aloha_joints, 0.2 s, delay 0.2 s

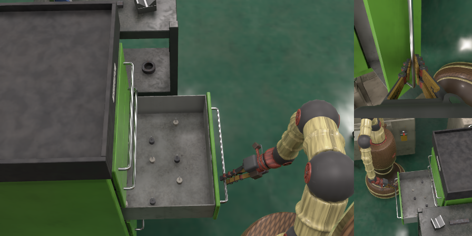R joints 68 29 74 68 -110 -47 -78, 353 -284 82, 58 39 -71, -60 -39 -70, 11. Torso joints 129. Camera 181 397 1617, 27 -46 -85, -86 -52 0
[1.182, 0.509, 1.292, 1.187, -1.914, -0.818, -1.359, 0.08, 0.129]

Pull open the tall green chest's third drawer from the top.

[1.181, 0.508, 1.291, 1.188, -1.915, -0.818, -1.356, 0.30, 0.129]
